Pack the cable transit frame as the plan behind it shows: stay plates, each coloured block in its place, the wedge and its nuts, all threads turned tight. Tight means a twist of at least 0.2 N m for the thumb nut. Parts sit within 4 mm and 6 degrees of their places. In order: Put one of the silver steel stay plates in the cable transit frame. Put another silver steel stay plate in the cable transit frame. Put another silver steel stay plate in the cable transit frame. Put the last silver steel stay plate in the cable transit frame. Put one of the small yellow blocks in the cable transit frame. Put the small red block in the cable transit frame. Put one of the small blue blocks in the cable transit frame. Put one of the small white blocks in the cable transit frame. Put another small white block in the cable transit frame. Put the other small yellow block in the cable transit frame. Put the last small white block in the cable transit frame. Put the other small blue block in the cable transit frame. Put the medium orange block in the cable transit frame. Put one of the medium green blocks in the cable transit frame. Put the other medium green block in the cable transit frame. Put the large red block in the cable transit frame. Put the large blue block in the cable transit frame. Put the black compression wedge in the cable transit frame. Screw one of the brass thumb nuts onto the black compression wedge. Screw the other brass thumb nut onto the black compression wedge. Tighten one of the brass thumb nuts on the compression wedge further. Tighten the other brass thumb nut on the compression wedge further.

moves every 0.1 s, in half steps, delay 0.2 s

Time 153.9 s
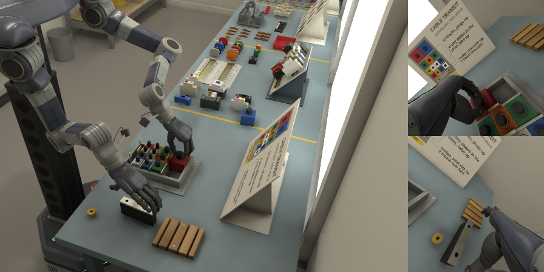C539 R457715435496600492590500457096t515464606i521630607m504630608r488631605l469624585e389703496 L489720496500600499408501540022t515472624i524435626m506436625r490457556l478458551e474666586

L501466504t500504500i500496500m500496500e510482502
L518462521e511480521
L538464542i500497500m500497500r500502503l500501501
L556478561500498500500m500498500r500502506l501502505
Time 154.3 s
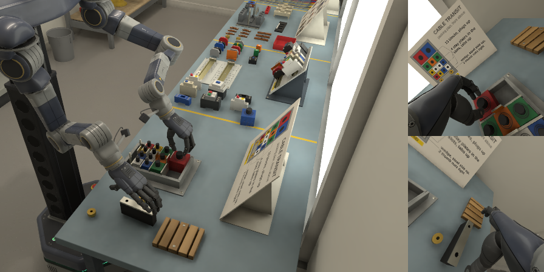C539 R457715435496600492590500457096t515464606i521630607m504630608r488631605l469624585e389703496 L491714498500600499408501540029t515475624i524431626m506432625r490457556l478458551e475663588

L567492573r500501505l500502504
L570498577500498500500r500500503l501501506e497492571
L572500577500496500500i499500500m501499500r500500502l500501504e495488566
L572500577r500500502l501501504e493490561
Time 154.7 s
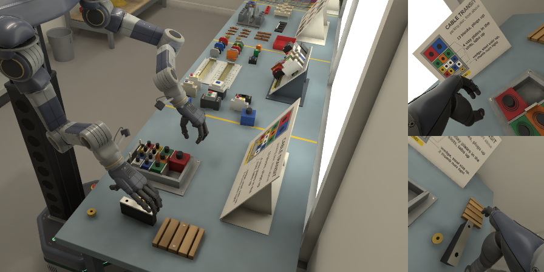C539 R457715435496600492590500457096t515464606i521630607m504630608r488631605l469624585e389703496 L505712512500600499408500539031t515476624i524430626m506430625r490459561l478460555e476661602

L570498577500498500500r500500502l500500502e490490556
L571498575r500500502e488492549
L572498575500498500500r500500502e489490543
L572500577500496500500r500500502e491490537
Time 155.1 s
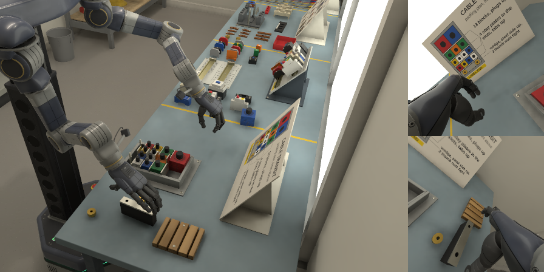C539 R457715435496600492590500457096t515464606i521630607m504630608r488631605l469624585e389703496 L521712529500600499407500537032t515476624i523430626m507430625r490459564l479461559e473659615

L572498577e493488531
L571498575501498498500e493490525
L571498575501498498500e496490518
L571498575e498490512
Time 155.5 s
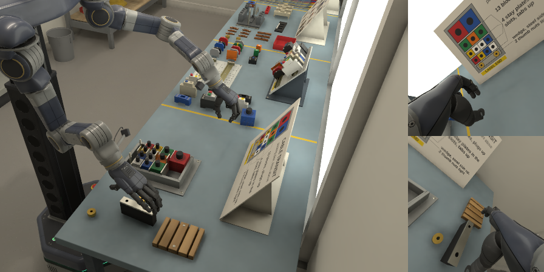C539 R457715436496600492590500457096t515464606i521630607m504630608r488631605l469624585e389703496 L537712546500600499406500535032t515476624i523430626m507430625r490459566l478461559e471657623

L571498575500498500500e500492506
L571498575500496500500e504490499
L566500571e507492492
L550506555501498498500e507500488
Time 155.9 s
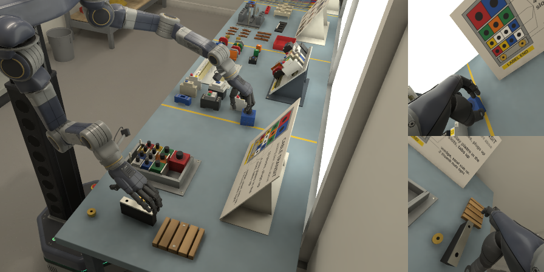C539 R457715436496600492590500457096t515464606i521630607m504630608r488631605l469624585e389703496 L553712562499600499406500534032t515476624i523430626m507430625r490459566l478461559e471654625

L531514537e504504489
L513512517
hold
hold
